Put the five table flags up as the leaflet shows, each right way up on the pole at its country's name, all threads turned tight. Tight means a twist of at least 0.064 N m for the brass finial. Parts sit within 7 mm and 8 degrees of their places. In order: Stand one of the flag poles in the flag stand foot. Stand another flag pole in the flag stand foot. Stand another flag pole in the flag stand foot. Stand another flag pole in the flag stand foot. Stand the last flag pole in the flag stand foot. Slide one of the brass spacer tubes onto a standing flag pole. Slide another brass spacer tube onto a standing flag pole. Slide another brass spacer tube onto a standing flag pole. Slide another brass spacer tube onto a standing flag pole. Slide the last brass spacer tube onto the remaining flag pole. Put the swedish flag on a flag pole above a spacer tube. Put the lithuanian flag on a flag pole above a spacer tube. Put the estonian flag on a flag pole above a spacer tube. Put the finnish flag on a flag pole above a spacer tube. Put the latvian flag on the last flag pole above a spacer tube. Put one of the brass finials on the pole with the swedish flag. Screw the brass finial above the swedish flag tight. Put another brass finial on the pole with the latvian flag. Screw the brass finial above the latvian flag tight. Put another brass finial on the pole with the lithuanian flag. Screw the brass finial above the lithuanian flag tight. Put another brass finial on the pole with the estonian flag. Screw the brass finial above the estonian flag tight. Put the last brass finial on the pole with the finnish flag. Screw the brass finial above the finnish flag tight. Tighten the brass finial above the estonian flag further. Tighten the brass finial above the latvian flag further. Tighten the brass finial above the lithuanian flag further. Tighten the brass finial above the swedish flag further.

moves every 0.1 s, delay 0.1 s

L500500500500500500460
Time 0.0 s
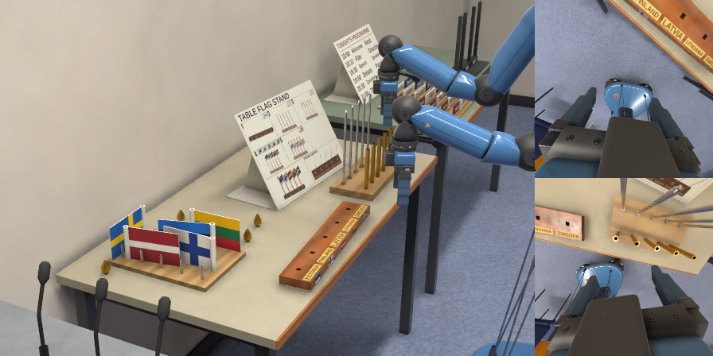C524 R597711844500600500506500600094e667678814 L589719717500600500506500600094e664681699

L495497504501503502460
L487492511503509504460
L481489516504513506500
L478488518504514507460
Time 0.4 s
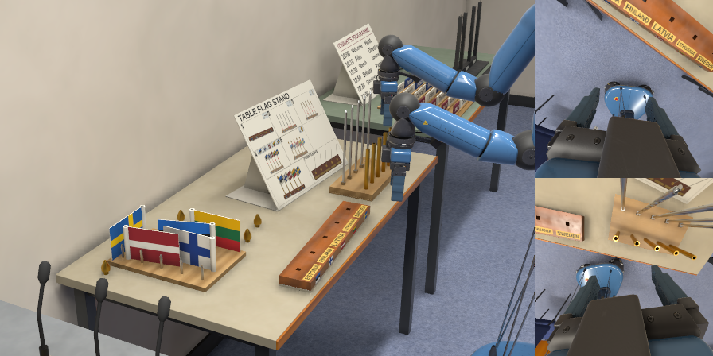C524 R597711844500600500506500600094e667678814 L586717720496600503515498599076e663680699

L479489517503513508466
L481489515503512508500
L488492511502509505500
L495496505
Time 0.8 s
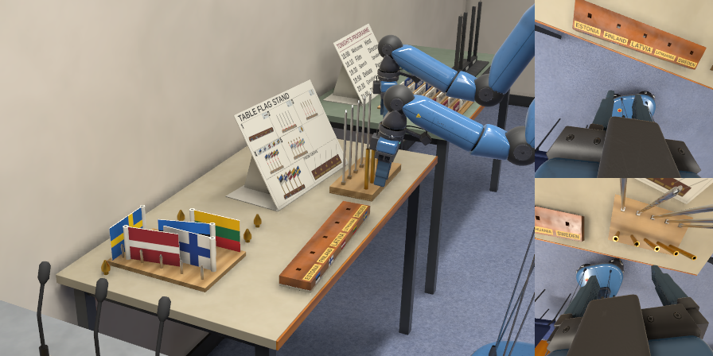C524 R597711844500600500506500600094e667678814 L577712727486599509533496594034e659678701

hold
hold
B500499499
B503493494
B507481484
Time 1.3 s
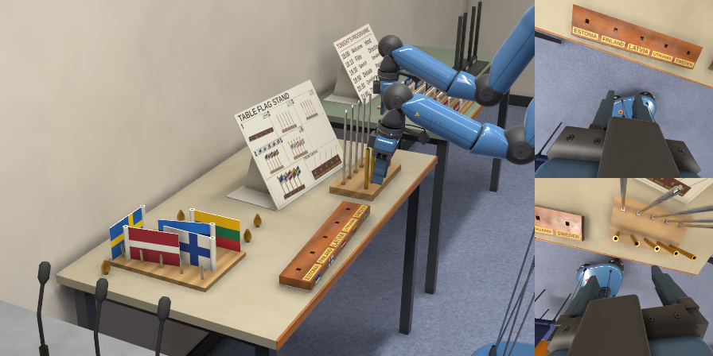C524 R597711844500600500506500600094e667678814 L576712728486599510535496594034e658677702

B511469473
B514458464
L499500508 B517449457
B519443452
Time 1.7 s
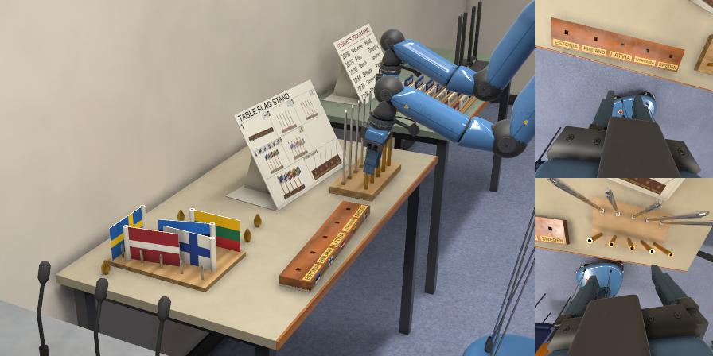C524 R601710864500600501513499599094e669678831 L572712750486598512542495591034e652677719

B519442450
B518443451
R502497497 B517446453
B516452458
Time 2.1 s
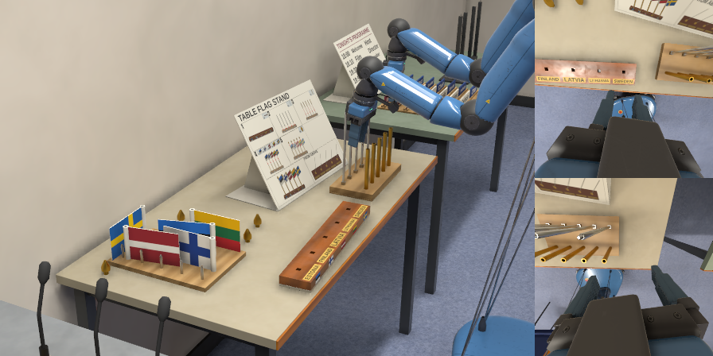C524 R615712909500600500528500596094e676678864 L568712801489599512555496583034e643677756

B513460464
B510470473
B507481484
B503493494
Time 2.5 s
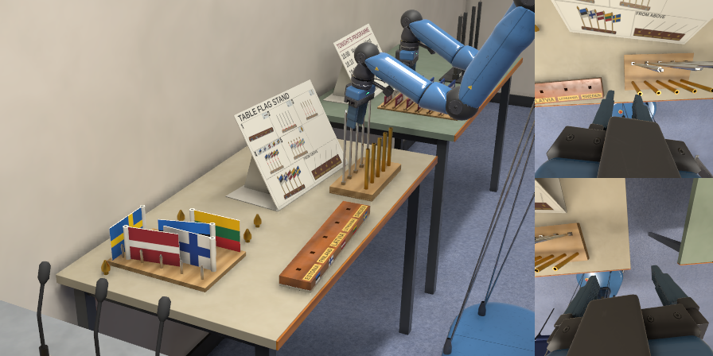C524 R630712939500600500538501592094e686678887 L571712837490599513564496577034e640677784

hold
hold
hold
hold
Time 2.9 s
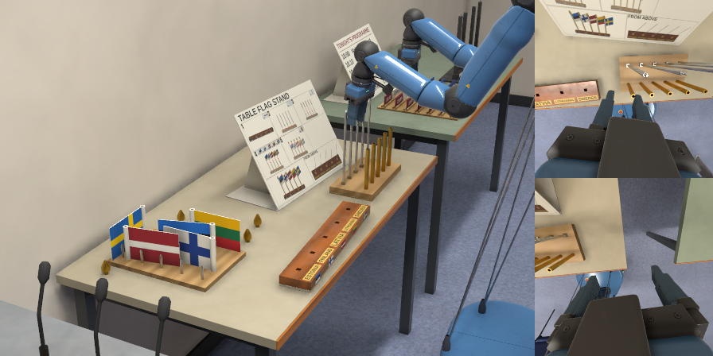C524 R631711940500600500539500592094e687678889 L572711838490599514565496576034e640677786

hold
hold
hold
hold
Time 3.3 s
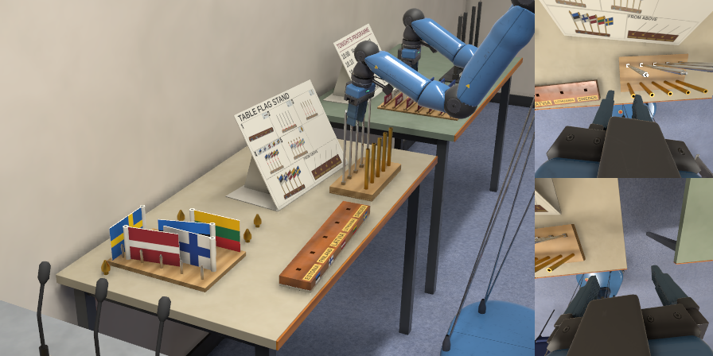C524 R631711941500600500539500592094e687678889 L572712839490599514565496576034e640677786

hold
L497492506502506502500
L494484516504512504500
L491482523505514506500
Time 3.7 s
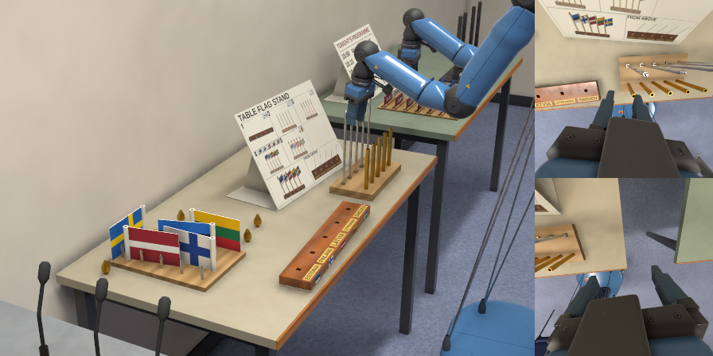C524 R631711940500600500539500592094e686678889 L571710840489598515568496574034e639677787

L489483524505514507500
L487486522505512507500
L487490519505509507500
L492495511503505505500
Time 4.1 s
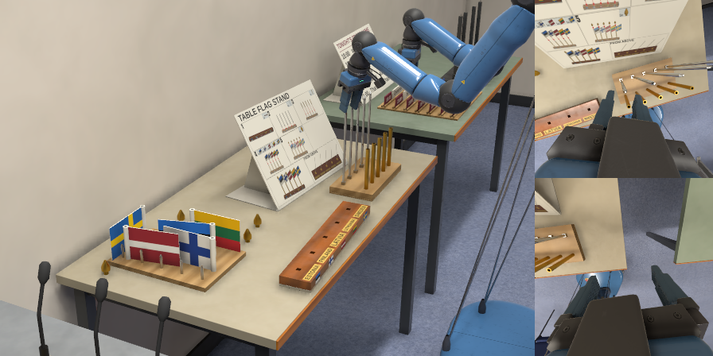C524 R631711941500600500539500592094e686678889 L566703850484595525581498558034e636675790

hold
hold
hold
hold
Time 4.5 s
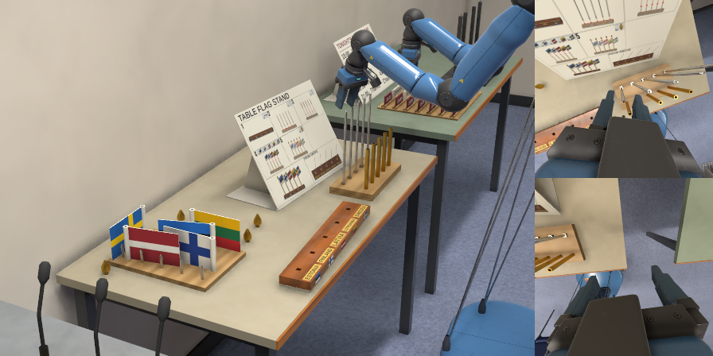C524 R631711941500600500539500592094e686678889 L564702853481594528584500554034e635674791

hold
L500509500
L500519501
L501525501
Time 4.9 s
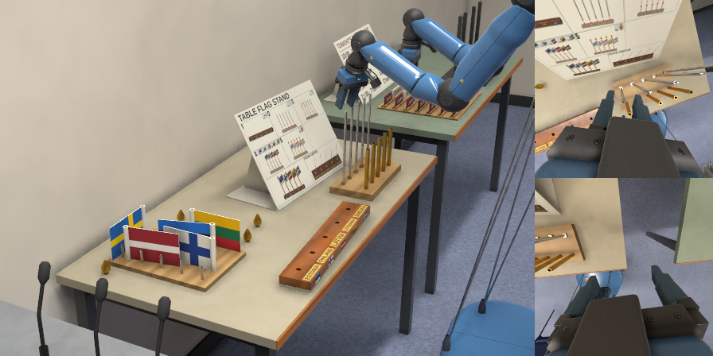C524 R631711941500600500539500592094e687678889 L564703853481594528584500554034e636674791

L501526501
L500523501
L500519501
L500516500
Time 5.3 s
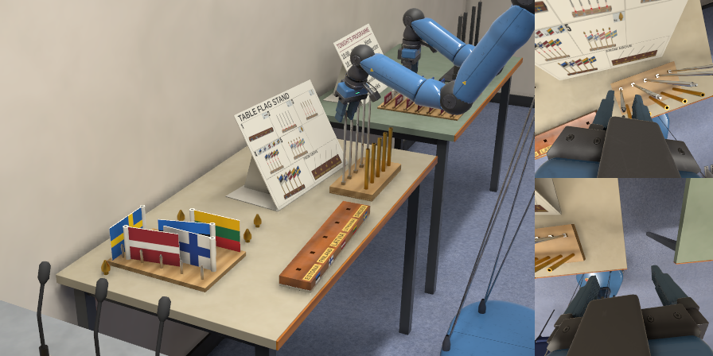C524 R631711941500600500539500592094e687678889 L564714853481594528584500554034e638676790

L501512500
L501506500
hold
hold
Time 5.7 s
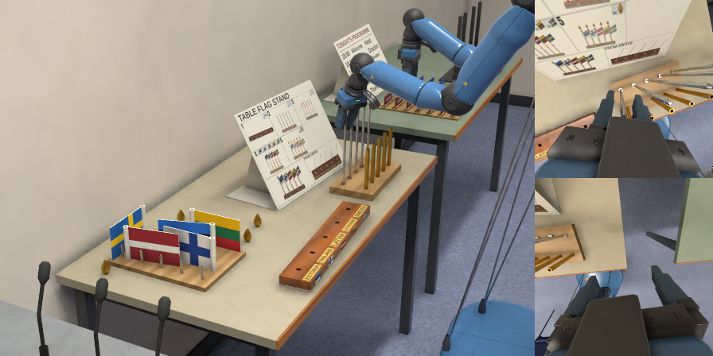C524 R631711941500600500539500592094e686678889 L564720854481594528584500554034e638676789

L500499500500500499466
hold
hold
hold
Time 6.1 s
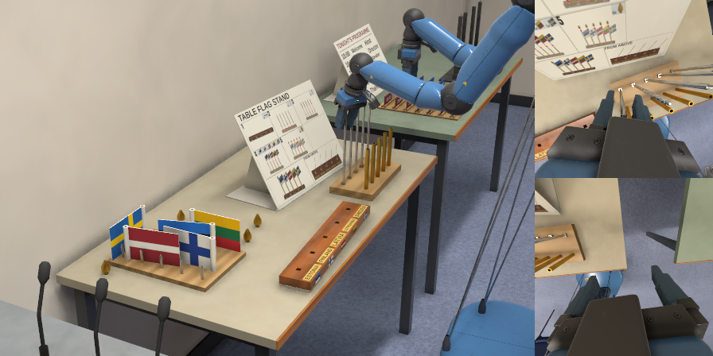C524 R631711941500600500539500592094e687678889 L564720854482594528584500554034e638676789

hold
hold
hold
hold
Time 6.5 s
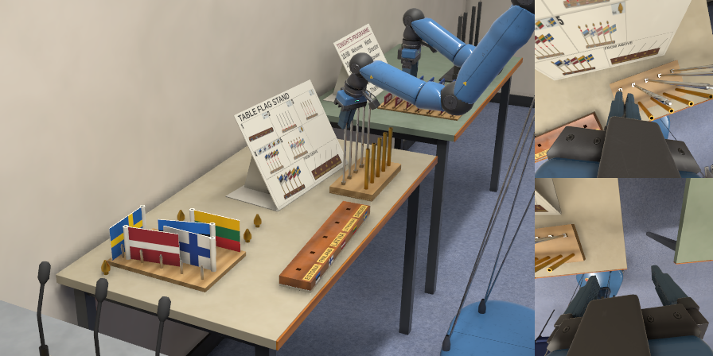C524 R631711941500600500539500592094e686678889 L564720854482594528584500554007e638676789

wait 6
L500489500
L500478500
L501472500
L500471498500499500500
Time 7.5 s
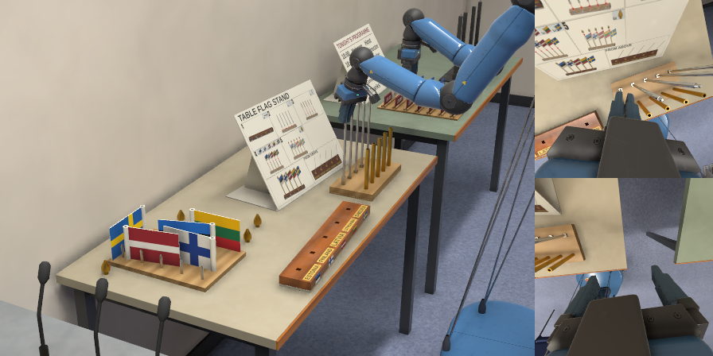C524 R631711941500600500539500592094e686678889 L564714854482594528584500554007e637675790

L495473489500496500500
L489479476500492500500
L484488463500488499500
L481495455500485499500
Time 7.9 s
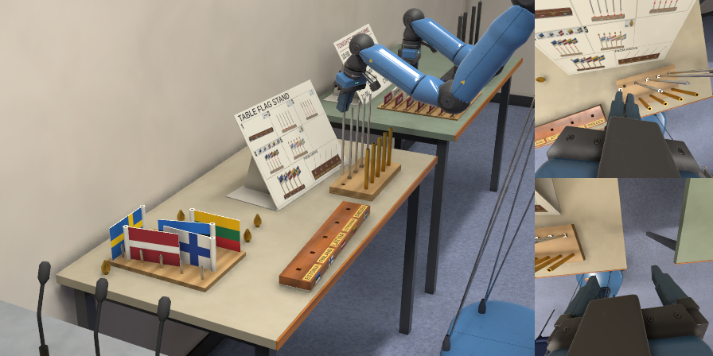C524 R631711941500600500539500592094e686678889 L561703846480594527579500561007e636675789

L480499451500484500500
L480501450499483500500
L481501451499483499500
L481501451499483499500
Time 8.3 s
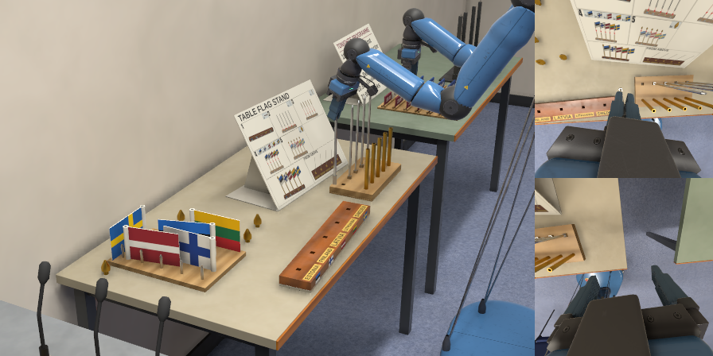C524 R631711941500600500539500592094e686678889 L552703825475594521561499579007e635677782

L481501451499483500500
L482501451499483500500
L483501450499483500500
L483501449499482500500
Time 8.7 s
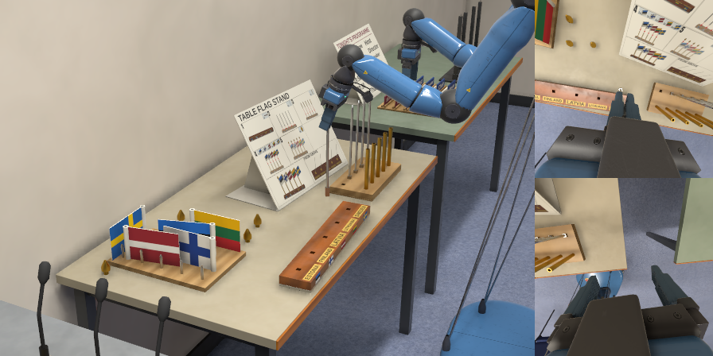C524 R631711941500600500539500592094e687678889 L544704803471595513539499592007e633677775

L484501450499482500500
L485501450499483500500
L485500450500483500500
L485500449500483500500
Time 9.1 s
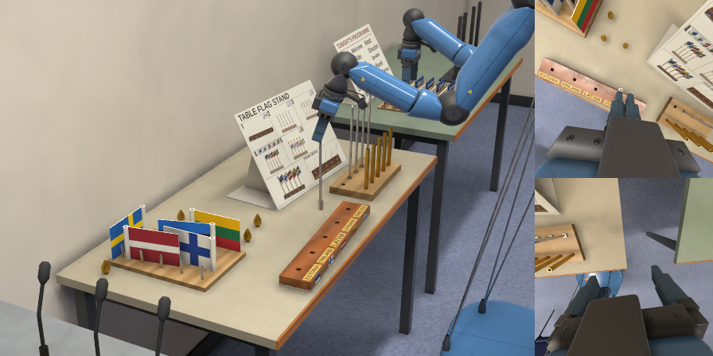C524 R631711941500600500539500592094e687678889 L537705780469595504513500599007e630676769

L486500449499483500500
L486500449499483501500
L487500449499484501500
L488500449499484501500
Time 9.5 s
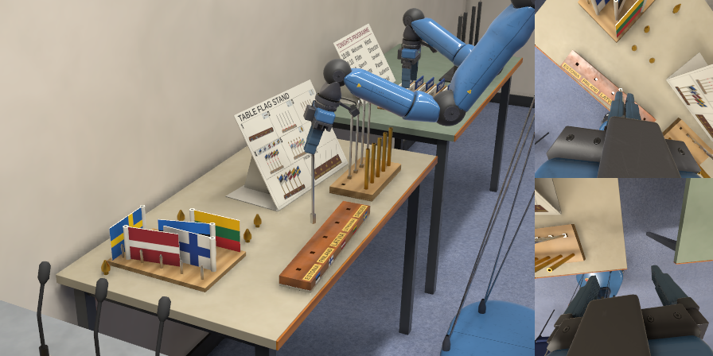C524 R631711941500600500539500592094e687678889 L531705758469595495486500599007e626674762

L488499449499485501500
L489500449500485501500
L490500449500485501500
L490502449499486501500
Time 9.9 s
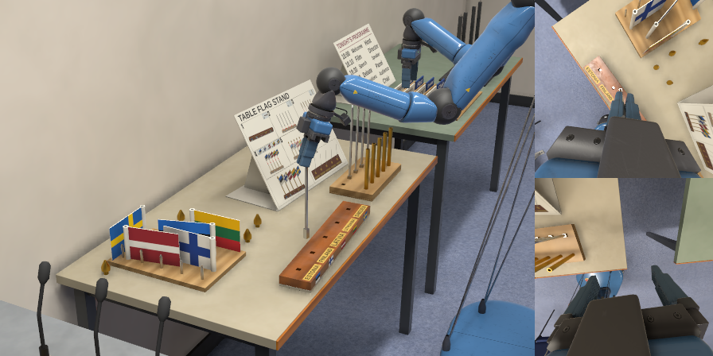C524 R631711941500600500539500592094e687678889 L526705735470595488464500593007e621670755

L491505449499486501500
L493507451500487501500
L495507460500490501500
L497507471500493501500
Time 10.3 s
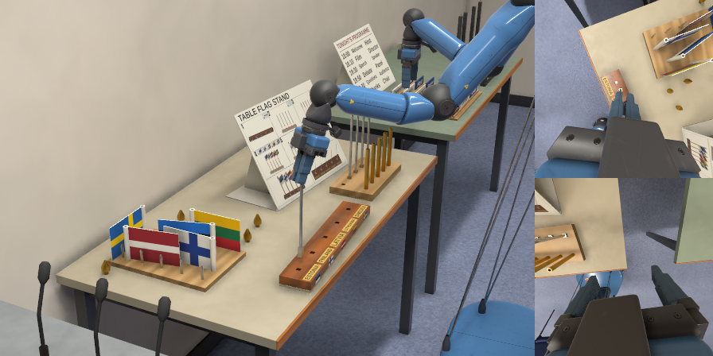C524 R631711941500600500539500592094e687678889 L522708713472594482446500584007e615665746

L499504485
L499500496
hold
hold
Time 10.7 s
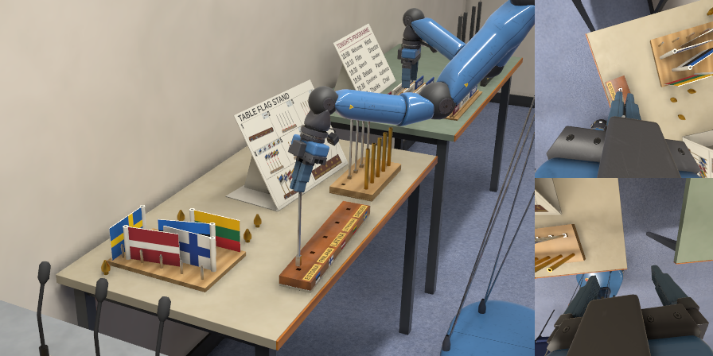C524 R631711941500600500539500592094e687678889 L521709707472594480442500582007e614662743

hold
hold
L501501500
L502503501
L501505501
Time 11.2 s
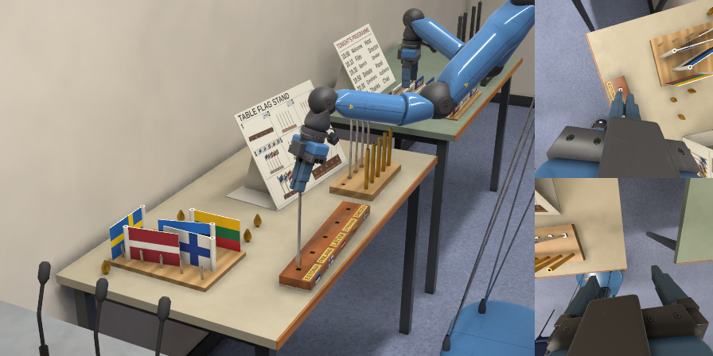C524 R631711941500600500539500592094e686678889 L522710707472594480442500582007e614662743

L500507501
L500508500
L501508500
L501506500
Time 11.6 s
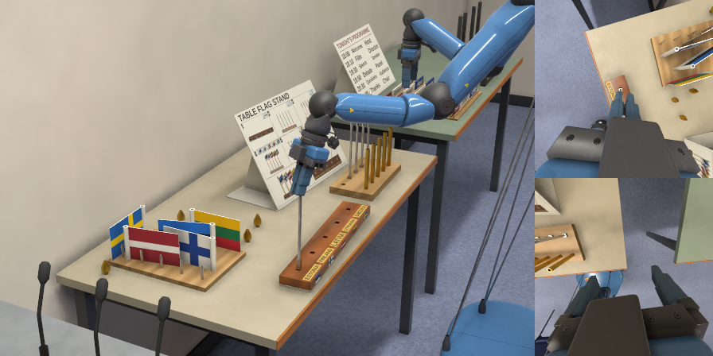C524 R631711941500600500539500592094e686678889 L522712708472594480442500582007e614663743

hold
hold
hold
L500502499
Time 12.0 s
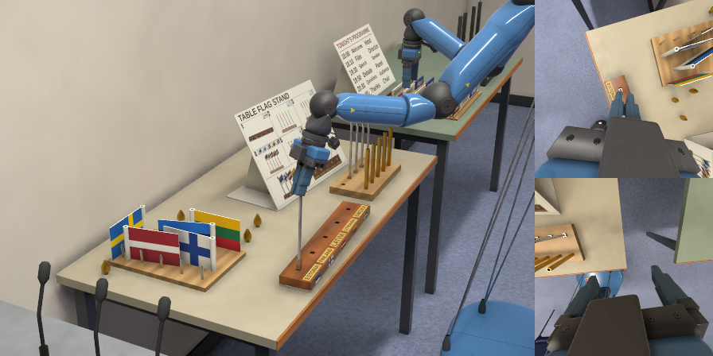C524 R631711941500600500539500592094e687678889 L522712708472594480442500582007e614663743

L499497499500499499500
L498495498
L496493498501499499500
hold
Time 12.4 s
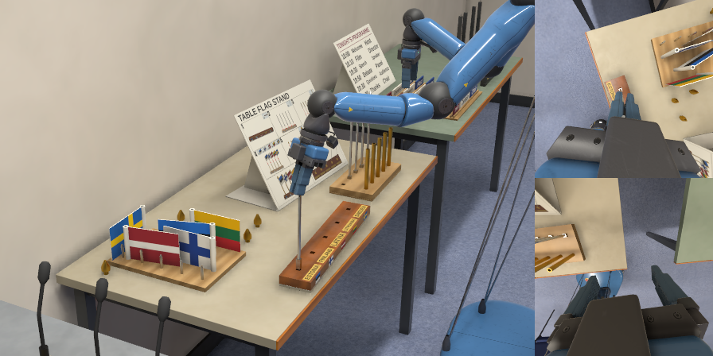C524 R631711941500600500539500592094e686678889 L521712707473594480442500581007e613662743

L500497500
hold
hold
hold
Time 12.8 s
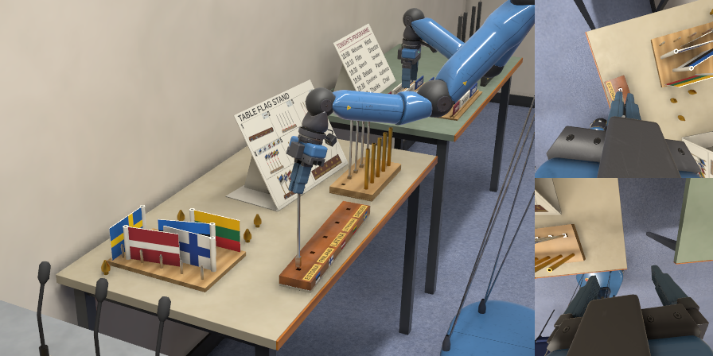C524 R631711941500600500539500592094e686678889 L521711707473594481441500581007e612661743

hold
hold
L499499500
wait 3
L502501500
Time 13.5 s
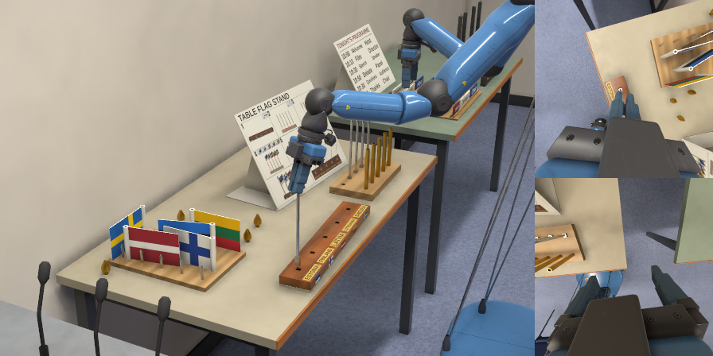C524 R631711941500600500539500592094e686678889 L520711707473594481441500581007e612660743

L503502500
L502503500
L501503500
L500506500
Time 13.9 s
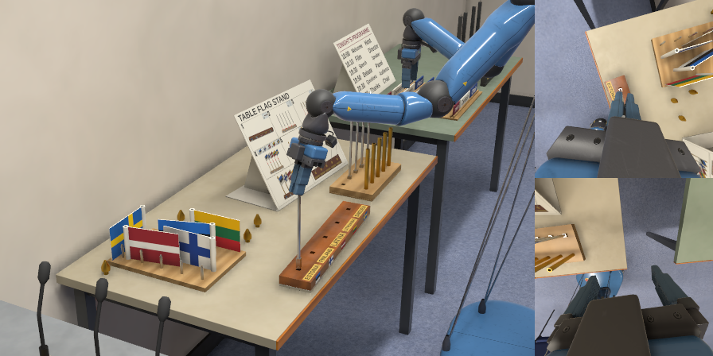C524 R631711941500600500539500592094e686678889 L521712707473594481441500581007e613661743

L500507500
L500505500
hold
hold
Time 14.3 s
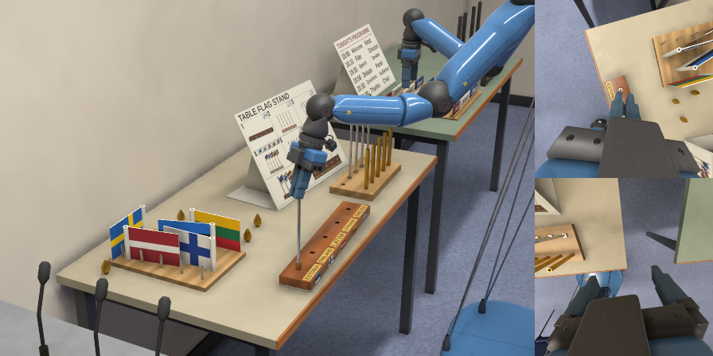C524 R631711941500600500539500592094e686678889 L521714707473594481441500581007e613661743

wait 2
L500504501
L500509501
L500510501
L500508500
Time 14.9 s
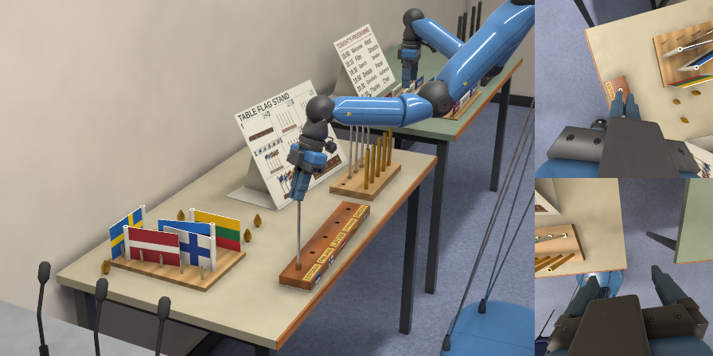C524 R631711941500600500539500592094e686678889 L521716707473594480441500581007e613661743

L500504500
L501501500
hold
hold
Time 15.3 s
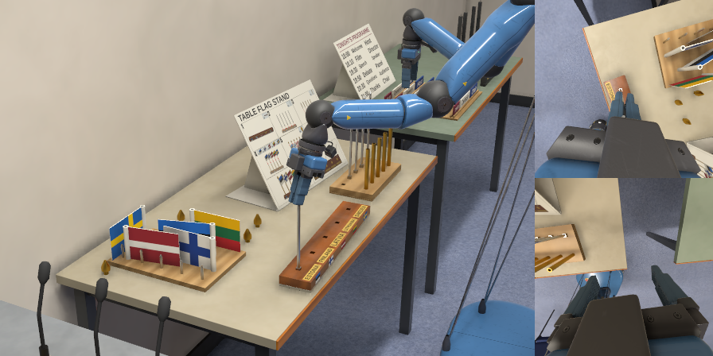C524 R631711941500600500539500592094e686678889 L521719707473594480441500581007e613661743

hold
hold
L500500500500500500527
hold
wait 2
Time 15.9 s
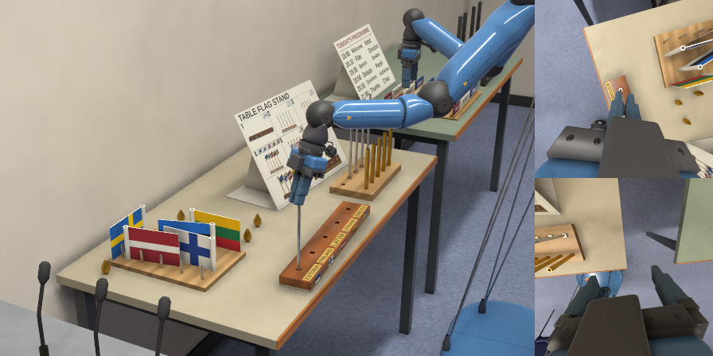C524 R631711941500600500539500592094e686678889 L521719707473594480441500581016e613661743

hold
hold
L500493500
L500482500
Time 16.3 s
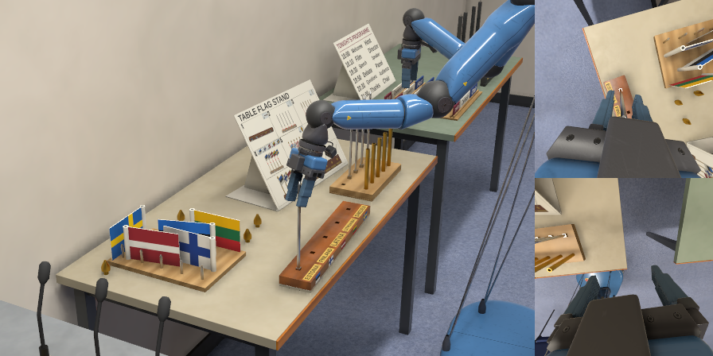C524 R631711941500600500539500592094e687678889 L521719707473594480441500581034e613661743

L500474500
L500470500
L500469500
L500469499
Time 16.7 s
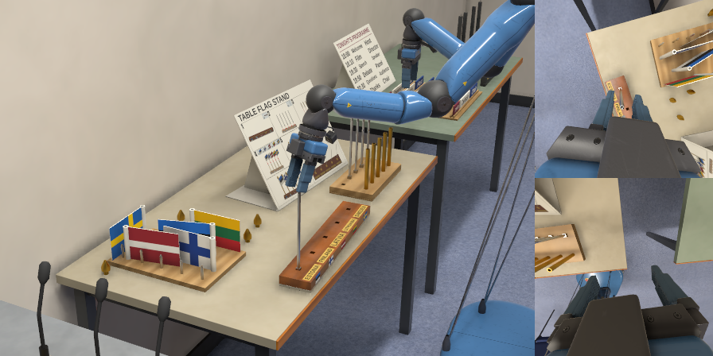C524 R631711941500600500539500592094e686678889 L521707707473594480441500581034e612661743

L502471505500502499500
L505475516501504497500
L508483529501506495500
L510492543502510494500
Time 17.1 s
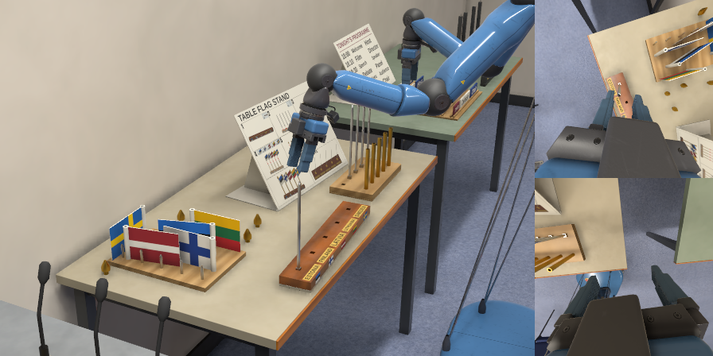C524 R631711941500600500539500592094e686678889 L522695712475595482444501583034e611660743

L513499551502512493500
L514502553502513493500
L514504552502513494500
L514504551502514495500
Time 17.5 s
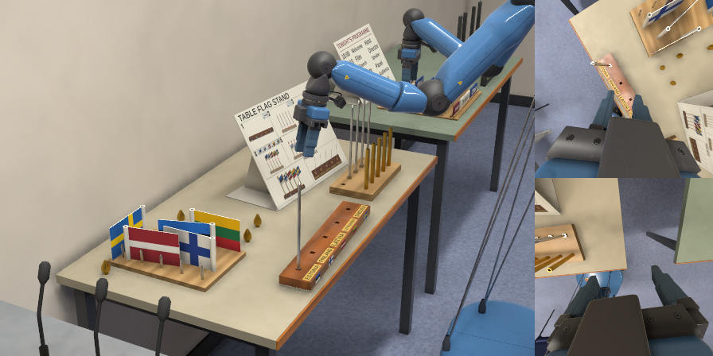C524 R631711941500600500539500592094e686678889 L528695734482598489461503592034e613663751

L514504551502514496500
L515503552502514496500
L515503552501515497500
L514503551501516498500
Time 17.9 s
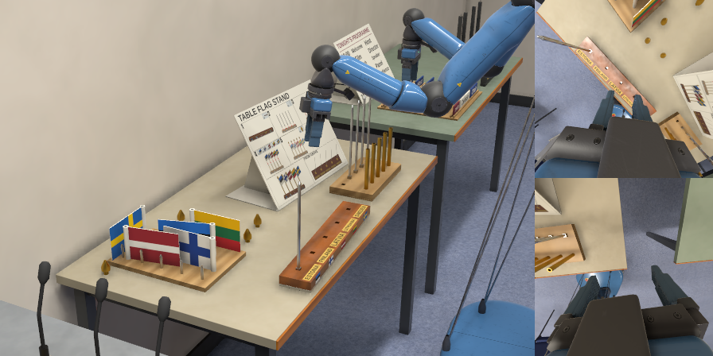C524 R631711941500600500539500592094e686678889 L534696757486599494482503598034e616667760

L515503551502516498500
L515502551502515499500
L515502551502516500500
L516502551503516500500
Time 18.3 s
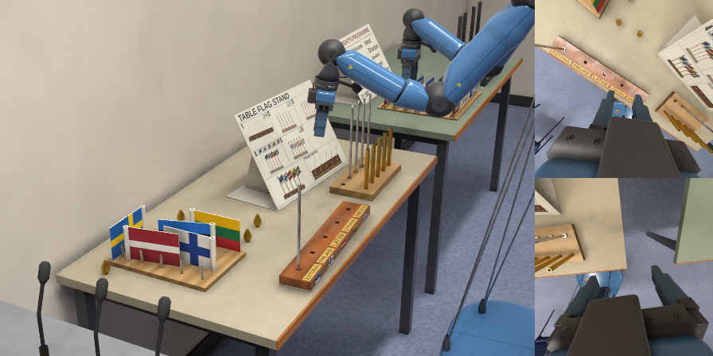C524 R631711941500600500539500592094e686678889 L540698780487599500506501600034e620670769

L517502551503516500500
L518502550502516500500
L518501550502516500500
L518500550503517500500
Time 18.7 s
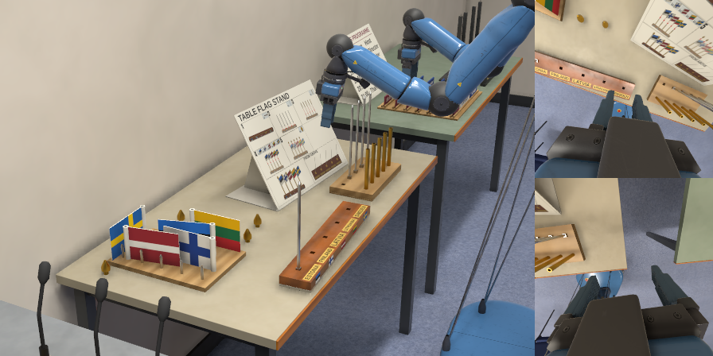C524 R631711941500600500539500592094e686678889 L548699802487599506531498595034e625672776

L518500550503517501500
L518500550503516502500
L519500550504516502500
L520500550504516502500
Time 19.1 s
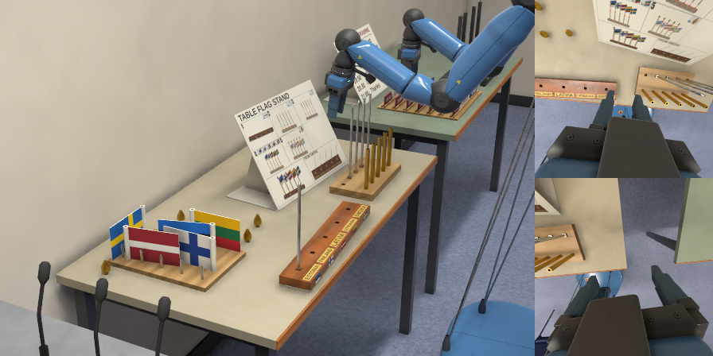C524 R631711941500600500539500592094e686678889 L555699825488598513554496584034e628672784

L519499550504515503500
L519499550505515504500
L519501550505515505500
L519503550504514506500
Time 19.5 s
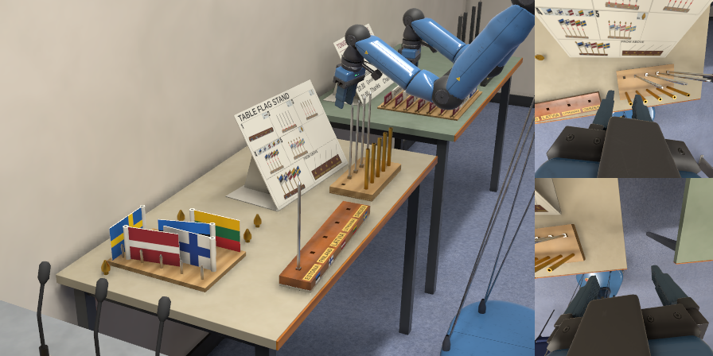C524 R631711941500600500539500592094e686678889 L564699847487597522572494569034e632672791

L516504544503512506500
L512507534502510506500
L508506522501506505500
L503503509
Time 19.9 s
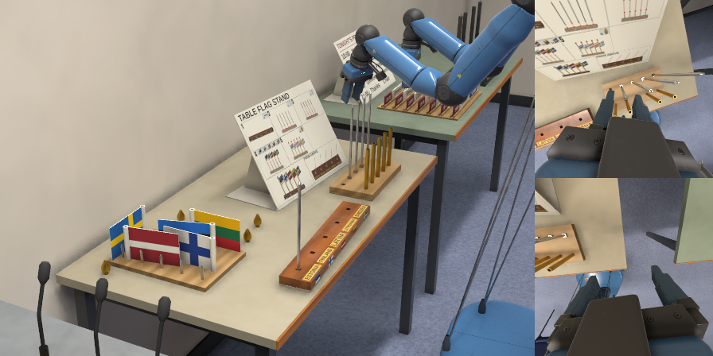C524 R631711941500600500539500592094e686678889 L570701865483594528583499555034e636672797

L500500501501501501500
hold
L500500499
L500505500
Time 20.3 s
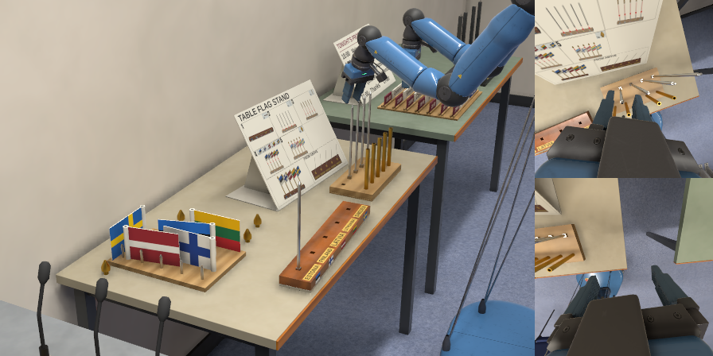C524 R631711941500600500539500592094e686678889 L570702866481594529584500554034e637672797

L500514500
L500522499
L500526498
L501525498
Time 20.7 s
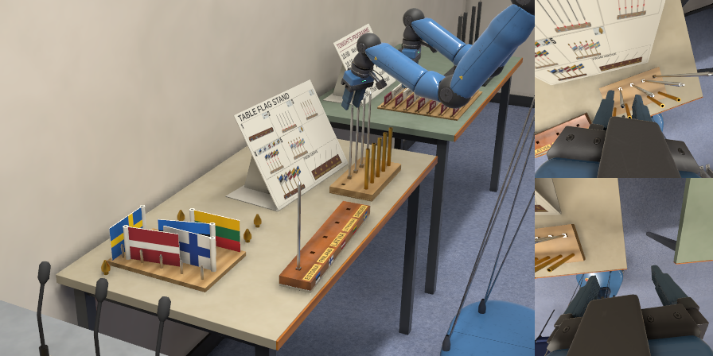C524 R631711941500600500539500592094e687678889 L570709866481594529584500554034e638673796

L501522499
L500518500
L500514500
L501509500
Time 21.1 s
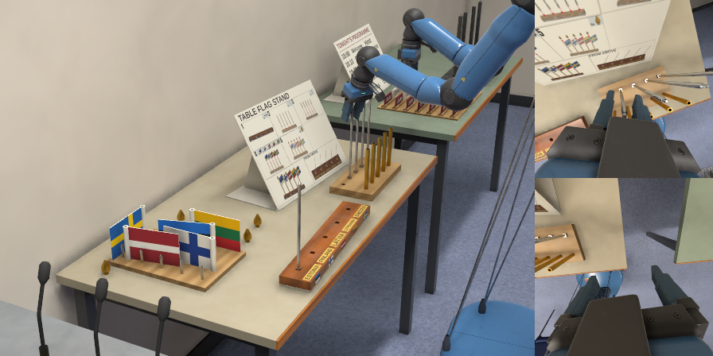C524 R631711941500600500539500592094e686678889 L570718866481594529584500554034e639674795

hold
hold
L500500499500500500466
hold
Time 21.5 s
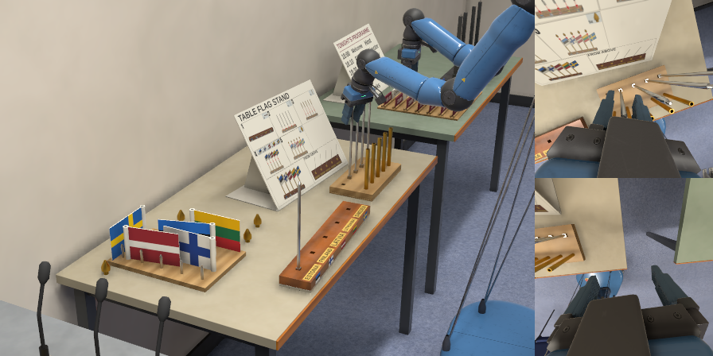C524 R631711941500600500539500592094e687678889 L571720866481594529584500554034e639674794

hold
hold
hold
L500499500
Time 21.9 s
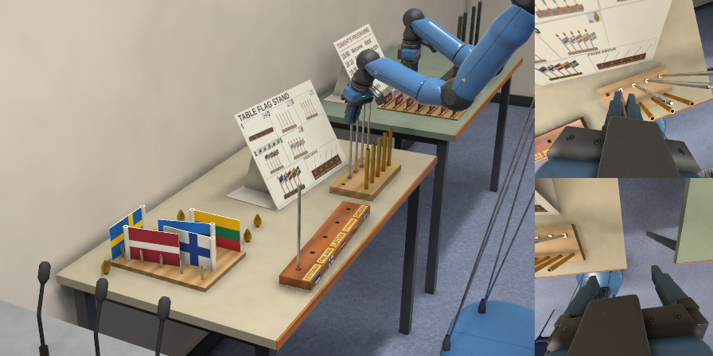C524 R631711941500600500539500592094e686678889 L570720866481594529584500554008e639675794

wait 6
L501499500
hold
hold
hold
L500489500
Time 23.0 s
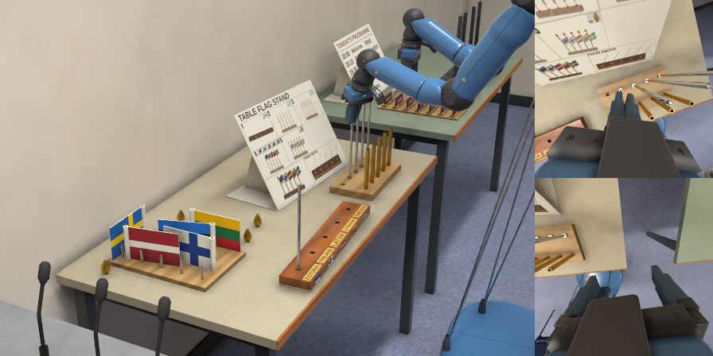C524 R631711941500600500539500592094e686678889 L571720866481594529584500554007e639675794

L500477500
L500471500
L500471498500499500500
L495474488500496499500
